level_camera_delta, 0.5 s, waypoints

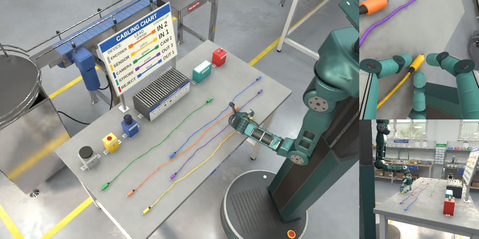R 358 1287 911, 59 60 55, 81 -40 -43, 26, tips 0 -22 153, 18 11 153, -18 11 153. Base. Camera 1311, 0 82 58, 100 0 0

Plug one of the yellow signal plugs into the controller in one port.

R501502501500500500481t500510500i491495500m510495500 B500500500
